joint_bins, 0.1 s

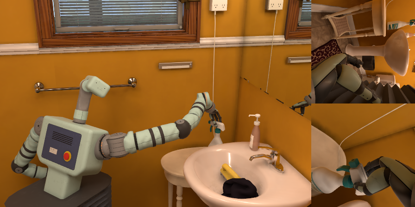R joints 106 73 -66 60 92 -80 25, 745 -459 920, 2 -37 -93, 100 7 -1, 18, tips 15 26 104, 19 56 105, 3 56 105. L joints -2 35 -32 108 137 -54 34, 258 44 605, -29 -86 41, -61 50 61, 81, tips 13 10 103, 18 -89 104, 3 -90 105. Torso joints 76. Camera -946 -1186 1700, 78 53 -34, 56 -83 0

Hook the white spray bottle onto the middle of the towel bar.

131 127 124 136 125 114 157 9 128 128 128 128 128 128 128 128 128 128 128 128 128 128 128 128 255 128 128 128 128 128 128 128 128 128 128
